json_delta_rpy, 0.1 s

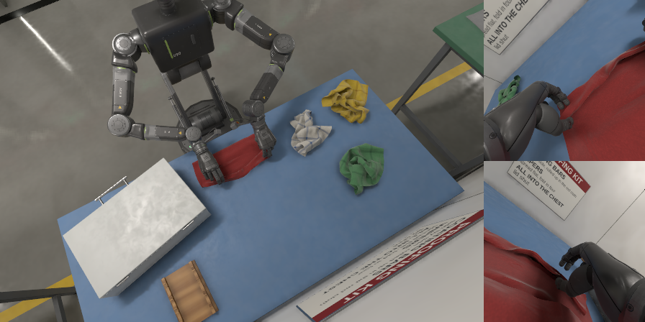R 633 -125 877, 59 0 -81, 81 0 59, 24, tips 15 29 124, 23 68 125, 6 67 125, -10 40 66, -21 39 60. L 604 111 872, 3 0 -100, -100 -1 -3, 25, tips 15 -28 124, 24 -68 125, 6 -67 125, -10 -40 66, -21 -39 59. Base. Camera 1054 -152 2019, -36 12 -92, 46 88 -6

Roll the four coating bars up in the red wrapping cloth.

{"right": {"position": {"x": -0.5, "y": 0.2, "z": -0.5}, "rotation": {"roll": 0.0, "pitch": 0.8, "yaw": 0.0}, "grip": 0.19, "index": {"index_x": 0.0, "index_y": -1.0, "index_z": 0.1}, "middle": {"middle_x": 0.0, "middle_y": -0.9, "middle_z": 0.0}}, "left": {"position": {"x": -0.5, "y": 0.2, "z": -0.1}, "grip": 0.18, "index": {"index_x": 0.0, "index_y": 1.0, "index_z": 0.0}, "middle": {"middle_x": 0.0, "middle_y": 1.2, "middle_z": 0.0}}}
